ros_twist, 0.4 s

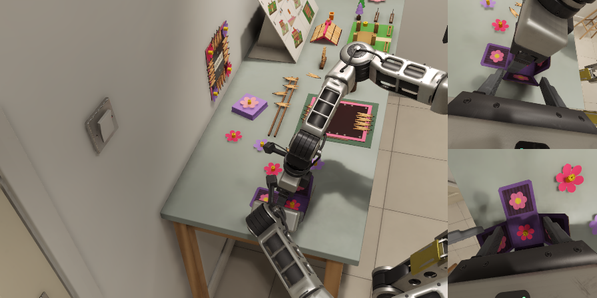R 473 -112 45, 23 -5 -97, -20 -98 0, 84. L 465 -35 70, -14 -69 -71, -98 20 0, 76. Base. Camera 381 715 1056, 20 -68 -70, -97 -21 -8

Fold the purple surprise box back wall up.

right_twist: {linear: {x: 0.048, y: -0.008, z: 0.070}, angular: {x: 0.01, y: 0.10, z: -0.02}}
right_gripper: {position: 0.088}
left_twist: {linear: {x: 0.000, y: 0.000, z: 0.000}, angular: {x: 0.00, y: 0.00, z: 0.00}}
left_gripper: {position: 0.073}
cmd_vel: {linear: {x: 0.000, y: 0.000}, angular: {z: 0.000}}
